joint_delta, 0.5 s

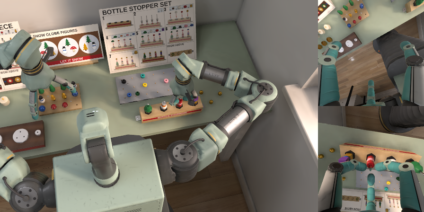R joints 82 66 -84 124 -130 110 134, 390 -323 110, 0 -1 -100, 37 93 -1, 22, tips 0 -19 133, 17 10 133, -17 10 132. L joints 120 38 -78 117 -103 131 -52, 351 152 375, 0 0 -100, 0 -100 0, 142, tips 0 82 147, 71 -41 147, -71 -41 147. Torso joints 348. Base. Camera -248 -54 1315, 45 -13 -88, -22 -98 3

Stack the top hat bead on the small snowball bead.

R505326505364485518526497t500501500i499499500m501499501 B500500500
